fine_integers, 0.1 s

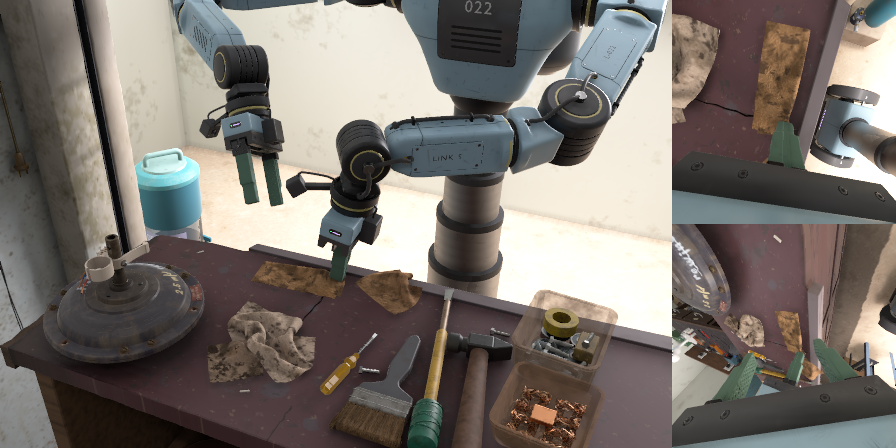R 477 -220 108, 45 40 -80, -86 -3 -50, 80. L 499 -85 21, 0 -18 -98, -100 -3 0, 0. Camera 1298 271 635, -78 -35 -52, -41 91 -1
47743,-22037,10818,-18911,16379,-1109,7957,49897,-8528,2095,21572,-20994,1906,0

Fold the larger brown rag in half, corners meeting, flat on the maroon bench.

47746,-22032,10826,-18936,16373,-1102,7957,49888,-8533,1990,21562,-20999,1908,0
